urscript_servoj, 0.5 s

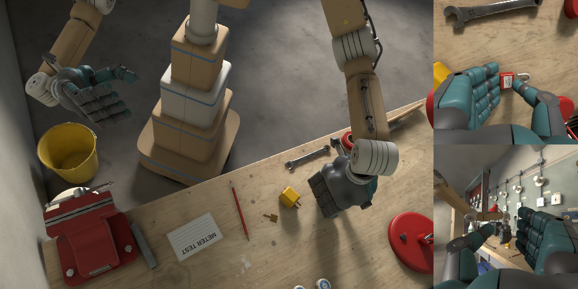R joints 27 7 51 124 -95 -12, 523 -19 1117, -4 90 44, 100 4 0, 50, tips 0 -40 180, 43 36 184, 14 36 184, -14 36 184, -43 36 184. L joints 23 45 67 32 -100 -65, 478 599 935, -11 16 -98, -58 79 19, 27, tips 0 27 180, 43 -25 184, 14 -25 184, -14 -25 184, -43 -25 184. Torso joints 663. Camera 916 290 1707, -51 -7 -86, -34 93 13
servoj([0.4718, 0.1254, 0.8935, 2.1629, -1.6645, -0.2129]) # right
rq_move(173) # right
set_thumb([0.000, -0.040, 0.180]) # right
set_index([0.043, 0.036, 0.184]) # right
set_middle([0.014, 0.036, 0.184]) # right
set_ring([-0.014, 0.036, 0.184]) # right
set_little([-0.043, 0.036, 0.184]) # right
servoj([0.4081, 0.7818, 1.1635, 0.5573, -1.7409, -1.1306]) # left
rq_move(211) # left
set_thumb([0.000, 0.027, 0.180]) # left
set_index([0.043, -0.025, 0.184]) # left
set_middle([0.014, -0.025, 0.184]) # left
set_ring([-0.014, -0.025, 0.184]) # left
set_little([-0.043, -0.025, 0.184]) # left
set_torso([0.663])

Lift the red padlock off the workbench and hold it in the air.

set_thumb([0.000, -0.040, 0.181]) # right
set_index([0.043, 0.037, 0.184]) # right
set_middle([0.014, 0.037, 0.184]) # right
set_ring([-0.014, 0.037, 0.184]) # right
set_little([-0.043, 0.037, 0.184]) # right
rq_move(233) # left
set_thumb([0.000, 0.021, 0.181]) # left
set_index([0.043, -0.017, 0.184]) # left
set_middle([0.014, -0.017, 0.184]) # left
set_ring([-0.014, -0.017, 0.184]) # left
set_little([-0.043, -0.017, 0.184]) # left
